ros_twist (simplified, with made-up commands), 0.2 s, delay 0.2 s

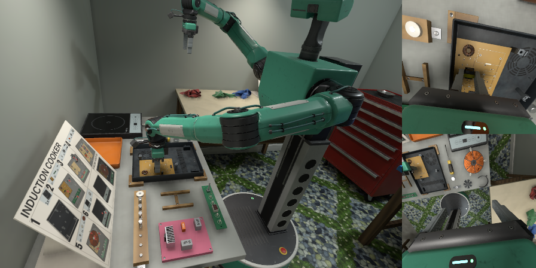R 488 -369 483, 0 0 -100, 0 -100 0, 110. L 662 34 46, -2 0 -100, 0 -100 0, 25. Base. Camera 724 765 661, -27 -82 -50, -96 25 12

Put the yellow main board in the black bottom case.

right_twist: {linear: {x: 0.000, y: 0.000, z: 0.000}, angular: {x: 0.00, y: 0.00, z: 0.00}}
right_gripper: {position: 0.110}
left_twist: {linear: {x: -0.002, y: -0.001, z: -0.035}, angular: {x: 0.00, y: 0.00, z: 0.00}}
left_gripper: {position: 0.000}
cmd_vel: {linear: {x: 0.000, y: 0.000}, angular: {z: 0.00}}
